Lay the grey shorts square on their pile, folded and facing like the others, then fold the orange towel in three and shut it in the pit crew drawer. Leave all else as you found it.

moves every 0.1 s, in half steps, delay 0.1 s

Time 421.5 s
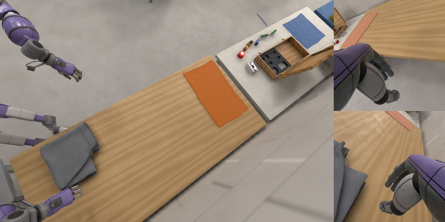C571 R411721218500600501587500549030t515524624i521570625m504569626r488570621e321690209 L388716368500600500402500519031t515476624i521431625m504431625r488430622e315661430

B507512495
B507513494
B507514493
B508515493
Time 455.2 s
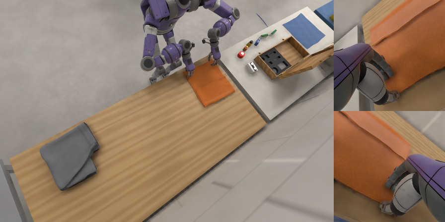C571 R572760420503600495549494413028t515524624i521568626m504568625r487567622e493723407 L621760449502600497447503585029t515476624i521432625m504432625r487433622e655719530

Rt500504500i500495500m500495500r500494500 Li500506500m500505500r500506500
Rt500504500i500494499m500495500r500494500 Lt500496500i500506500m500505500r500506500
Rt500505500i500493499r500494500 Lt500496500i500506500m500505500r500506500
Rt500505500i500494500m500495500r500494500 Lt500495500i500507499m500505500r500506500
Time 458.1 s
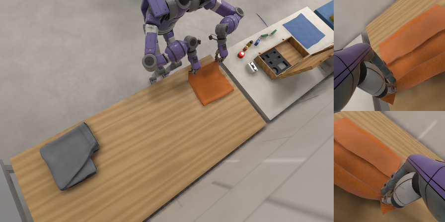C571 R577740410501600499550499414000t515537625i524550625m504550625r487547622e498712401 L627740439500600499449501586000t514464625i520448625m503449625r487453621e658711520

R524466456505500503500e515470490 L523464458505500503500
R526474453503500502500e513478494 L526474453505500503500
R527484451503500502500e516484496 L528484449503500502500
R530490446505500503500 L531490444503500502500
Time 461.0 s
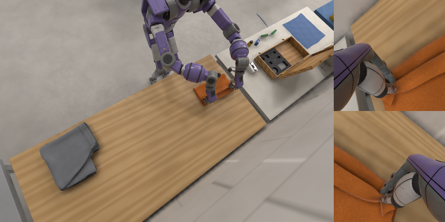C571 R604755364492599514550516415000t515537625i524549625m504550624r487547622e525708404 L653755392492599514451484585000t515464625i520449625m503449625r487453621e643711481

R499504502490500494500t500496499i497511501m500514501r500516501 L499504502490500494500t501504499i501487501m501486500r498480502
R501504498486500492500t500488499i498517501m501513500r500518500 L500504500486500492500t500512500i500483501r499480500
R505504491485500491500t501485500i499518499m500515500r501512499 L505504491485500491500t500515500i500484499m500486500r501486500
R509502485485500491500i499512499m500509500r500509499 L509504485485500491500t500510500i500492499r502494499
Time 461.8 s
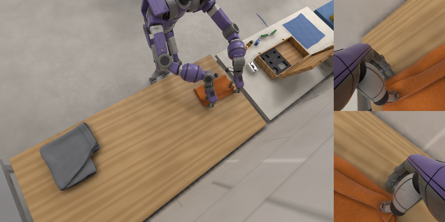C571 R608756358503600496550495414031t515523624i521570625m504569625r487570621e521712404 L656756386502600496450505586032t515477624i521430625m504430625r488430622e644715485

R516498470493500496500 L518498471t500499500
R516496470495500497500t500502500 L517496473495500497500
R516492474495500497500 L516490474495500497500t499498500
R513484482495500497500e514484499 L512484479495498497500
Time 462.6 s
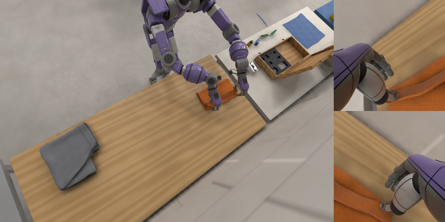C571 R612749350506599490550488414030t515525624i521569625m504569625r487570621e527708405 L661749379506599489450513586030t514475624i521430625m504430625r488430622e642711480

R492474509 L493476512
L498490503
hold
hold
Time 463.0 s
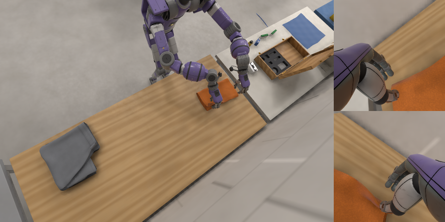C571 R611745352506599490550488414030t515524624i521569625m504569625r487570621e524706403 L660744381506599489450512586030t515475624i521430625m504430625r488430622e644709482

R499500502
hold
hold
hold
B498500500
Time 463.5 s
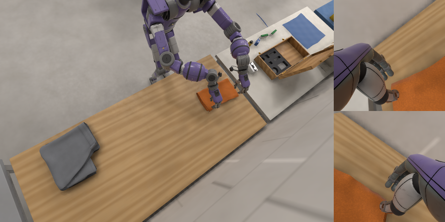C571 R611745352506599490550488414030t515524624i521569625m504569625r487570621e524706403 L660744381506599489450512586030t515475624i521430625m504430625r488430622e644709482

B492500501
B481500501
B470500502
B460500503
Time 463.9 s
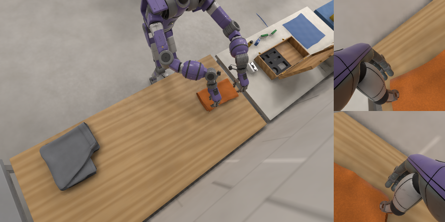C571 R609745356506599490550488414030t515524624i521569625m504569625r487570621e522706406 L658745385506599490450512586030t515475624i521430625m504430625r488430622e642709485

B451500503
B444500504
B438500504
B434500504
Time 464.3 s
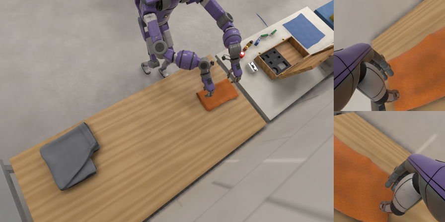C571 R597745379506599490551488415030t515524624i521569625m504569625r487570621e510706429 L646745408506599489449512585030t515475624i521430625m504430625r488430622e628709509

B432500504
B433499505
B434499505
B438500504
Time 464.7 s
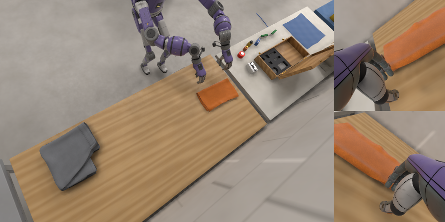C571 R585745402507599490552488416030t515524624i521569625m504569625r487570621e499706448 L633745432506599489448512584030t515475624i521430625m504430625r488430622e617709529

B443500504
B449500504
B456500503
B466500502
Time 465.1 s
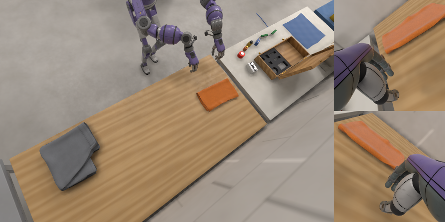C571 R574745423507599490553488416030t515524624i521569625m504569625r487570621e486706469 L622744454507599489447512584030t515475624i521430625m504430625r488430622e603709552

B476500501
B487500501
hold
hold
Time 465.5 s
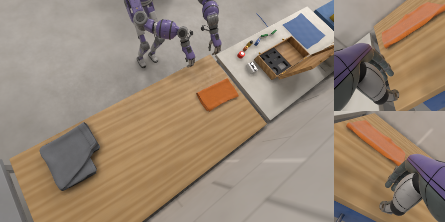C571 R569744431507599490554488417030t515524624i521569625m504569625r487570621e480706478 L617744462507599489446513583030t515475624i521430625m504430625r488430622e597709562

hold
hold
hold
hold
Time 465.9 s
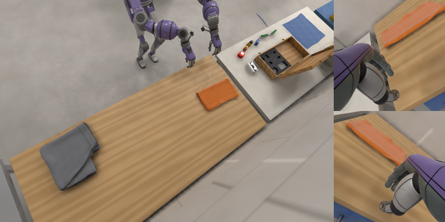C571 R570745431507599490554488417030t515524624i521569625m504569625r487570621e481706478 L618744461507599490446512584030t515475624i521430625m504430625r488430622e597709562

hold
R482504512495500497500
R461510527488500492500
R449516533485498490500
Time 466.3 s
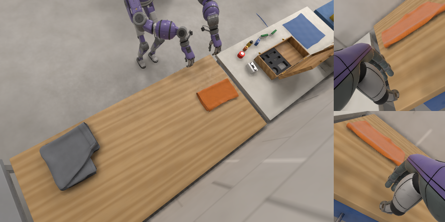C571 R567745433508599487553485417030t515524624i521569625m504569625r487570621e478707478 L618745461506599490446512584030t515475624i521430625m504430625r488430622e597709562

R451520534483498489500
R457526536482500488500
R464532536480500487500
R477538535477498487500e455536513
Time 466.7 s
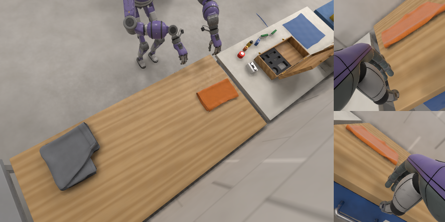C571 R558750440517595474552469420030t515524624i521569625m504569625r487570621e462715477 L617745461506599490446512584030t515475624i521430625m504430625r488430622e597709562

R487546534477498487500
R495552533477500484500
R499556531477500484500
R501560527477500484500
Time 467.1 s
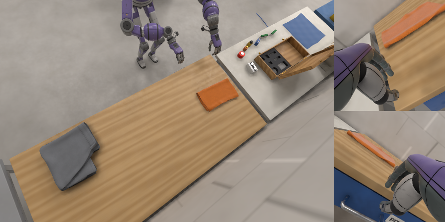C571 R555761447529585456547448429030t515524624i521569625m504569625r487570621e453728483 L617745461506599490446512584030t515475624i521430625m504430625r488430622e597709562

R504558519480500487500e497544529
R506554509485498490500e504532522
R508548496490498493500e508526517
R510544485495500497500e516518513
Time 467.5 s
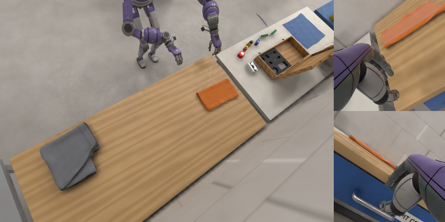C571 R556771449535578448544437436030t515524624i521569625m504569625r487570621e454734487 L617745461507599490446512584030t515475624i521430625m504430625r488430622e597709562

R514536478
R510522485
hold
hold
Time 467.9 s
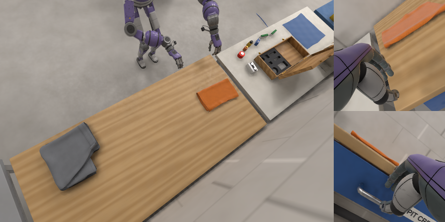C571 R559777446536577447543436436030t515524624i521569625m504569625r487570621e457737489 L618745461507599490446512584030t515475624i521430625m504430625r488430622e597709562

hold
R504510493
R511520488
R514528486
R513530484
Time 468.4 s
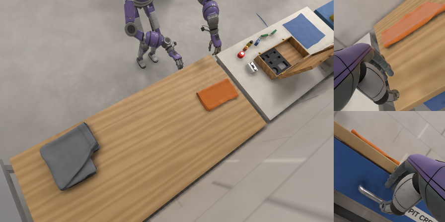C571 R560779444536577447543436436030t515524624i521569625m504569625r487570621e459738490 L617745461507599490446512584030t515475624i521430625m504430625r488430622e597709562

R512528486
R509524487
R507514493
hold
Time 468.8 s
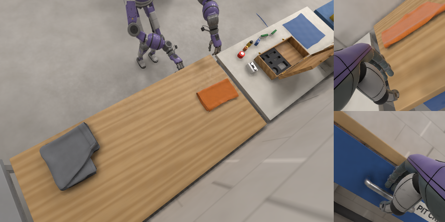C571 R562785441536577447543436436030t515524624i521569625m504569625r487570621e463740492 L617745461507599490446512584030t515475624i521430625m504430625r488430622e597709562

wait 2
Rt500502500i500498500m500498500r500498500
Rt500505500i500495500m500496500r500496500
Rr500496500
Rt500504500i500495500m500496500r500496500
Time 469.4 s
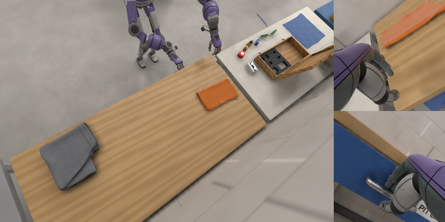C571 R562786441536577447543436436024t515527624i521566625m504567625r487567621e464740492 L617745461507599490446512584030t515475624i521430625m504430625r488430622e597709562

Rt500504500i500495500m500496500r500495500
Rt500504500i500495500m500496500
Rt500504500i500495500m500496500r500495500
Rt500504500i500495500m500496500r500495500
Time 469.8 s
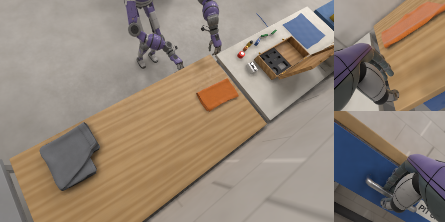C571 R562786441536577447543436436014t515532624i521560625m504562625r487562621e464740492 L617745461507599490446512584030t515475624i521430625m504430625r488430622e597709562

Rt500504500i500495500m500496500r500495500
Rt500504500i500495500m500496500r500495500
Rt500499500i500494500m500496500r500495500
Ri500499500m500496501r501500500
